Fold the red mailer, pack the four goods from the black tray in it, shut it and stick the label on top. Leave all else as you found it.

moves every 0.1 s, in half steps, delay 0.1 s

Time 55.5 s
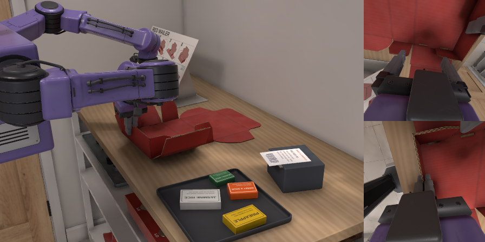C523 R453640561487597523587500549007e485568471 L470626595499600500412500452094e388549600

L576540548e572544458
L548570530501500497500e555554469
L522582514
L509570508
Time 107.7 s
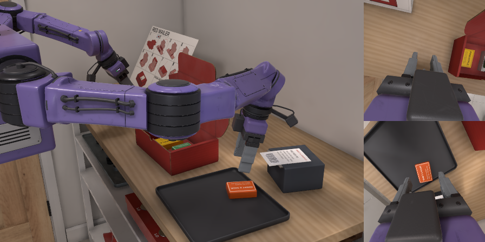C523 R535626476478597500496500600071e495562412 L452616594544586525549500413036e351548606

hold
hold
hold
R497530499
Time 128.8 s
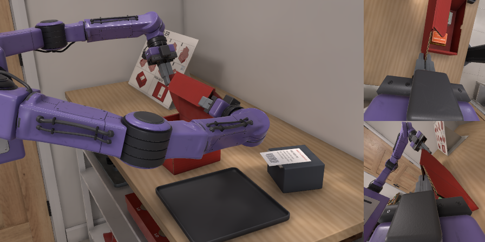C523 R512601524451500587568563538002e480581420 L487606583527584453413501451006e392561585

R485478493469500553500
R487478494469500553500
R490476495469500553500
R490476495469500553500
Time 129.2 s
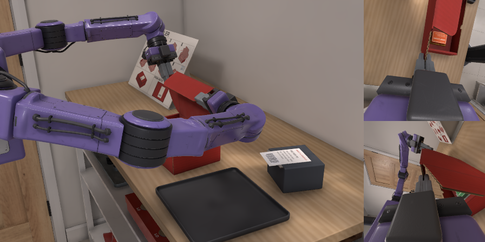C523 R509597523451500587538590521002e481578415 L487606584527584453413501451006e392561585

R492474496470500555500
R495474498472500554500
R497474499471498552500
R500476500473498550528
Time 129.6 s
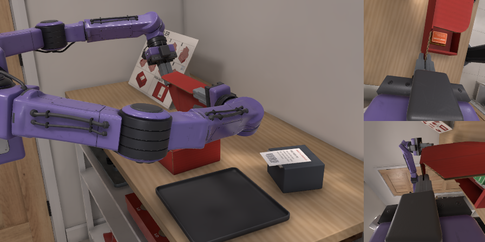C523 R508592522451500587504600503002e481573412 L487606584527584453413501451006e392561585

R500482500480498534500
hold
hold
hold
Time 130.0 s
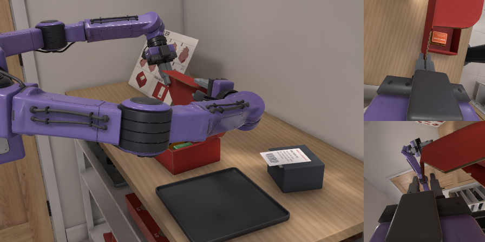C523 R508590522451500587485598491030e482570412 L487606584527584453413500451006e392561585

hold
hold
R514500474
R531500447
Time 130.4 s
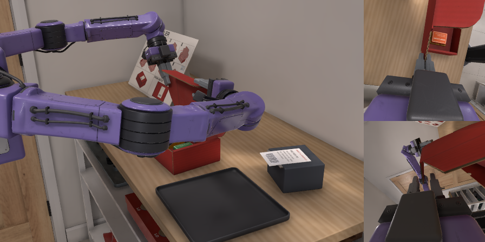C523 R508590522450500587485599492030e482571413 L487606584527584453413500451006e392561585

R542500433501496489500
R539500440502488474505
R529500461502480457500
R518502479504474444503
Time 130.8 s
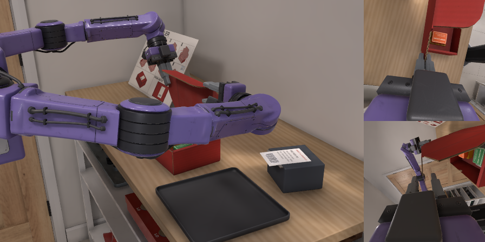C523 R515590511447504585495600492035e482570410 L487606583527584453413500451006e392561585

R513504489503470435500
R511506490504468433503
R515504488503468434500
R516504490503468434503
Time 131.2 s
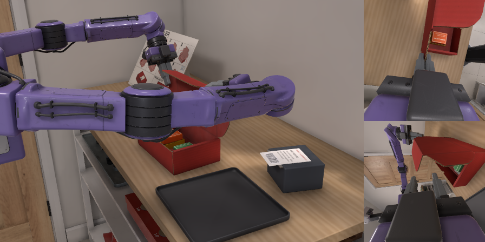C523 R518591508438526574535594497041e483566419 L487606583527584453413500451006e392561585

R518504490503470434500e500476536 Le501500502
R520504491503470434503e500478525
R522502490504470433500
R522502490504470433503
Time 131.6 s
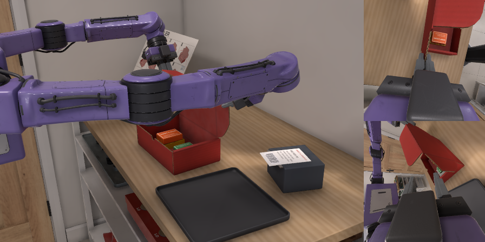C523 R521591507441550563570571509047e483562426 L487606583527584453413500451006e392561585

R522504490503470434500
R523504492503470434503
R521504495503470434500
R520506497503470435500
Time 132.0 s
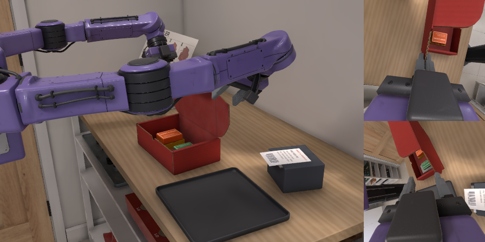C523 R526592505456571554590536526053e483556425 L487606583527584453413500451006e392561585

R520514502503472442500
R518526509502476451493
R504548524502486468500
R489564536501494485494
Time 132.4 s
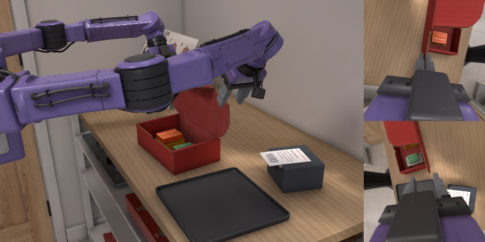C523 R529595506474583549591503542046e483553421 L487606583527584453413500451006e392561585

R483564537e503530514
R485550530500500500493
R493526517
R496510508500502500493
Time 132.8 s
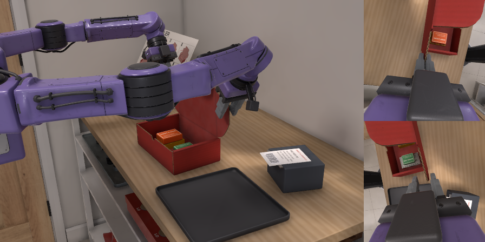C523 R527606512477584549590500543033e483558422 L487606583527584453413500451006e392561585

hold
R497500499500500500493
hold
R500498500500500500493
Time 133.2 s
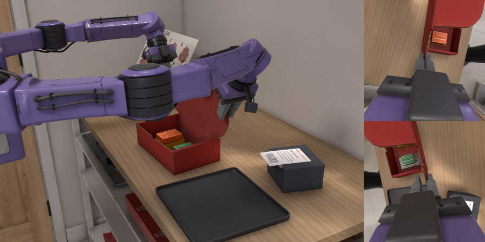C523 R526607512477584549590500543019e483558423 L487606583527584453413500451006e392561585

hold
R500498500500500500496
hold
R497500499500500500497
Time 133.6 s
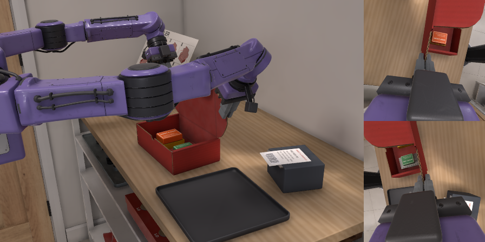C523 R527607512477584549590500543007e483558423 L487606583527584453413500451006e392561585

hold
hold
R500500500
hold
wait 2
